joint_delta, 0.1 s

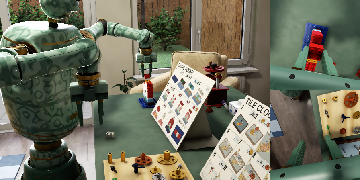R joints 109 70 -89 121 -123 118 72, 421 -319 210, -2 0 -100, 86 50 -1, 48. L joints 64 106 -62 119 123 -95 -18, 331 506 159, -1 1 -100, 88 48 0, 30. Torso joints 254. Base. Camera 870 -1111 560, -34 90 -27, 94 34 -4

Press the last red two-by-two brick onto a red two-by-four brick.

L494496479496474531487470 B500500500
